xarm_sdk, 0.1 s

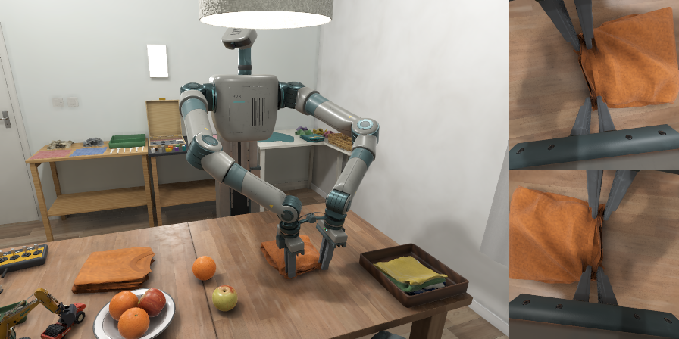R 634 4 20, -9 9 -99, 100 1 -9, 14. L 628 138 18, -8 -9 -99, -100 0 8, 15. Base. Camera 1491 -392 712, -91 28 -32, 29 96 0
right.set_servo_cartesian([634.0, 4.0, 19.7, -175.0, -5.0, 90.1])
right.set_gripper_position(93)
left.set_servo_cartesian([628.3, 138.2, 18.3, 175.1, -5.3, -89.4])
left.set_gripper_position(97)
base.move(0.0, 0.0, 0.0)

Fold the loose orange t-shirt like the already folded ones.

right.set_servo_cartesian([624.8, 3.3, 13.6, -174.8, -5.0, 90.0])
right.set_gripper_position(49)
left.set_servo_cartesian([619.3, 139.2, 13.2, 175.1, -4.9, -89.4])
left.set_gripper_position(51)
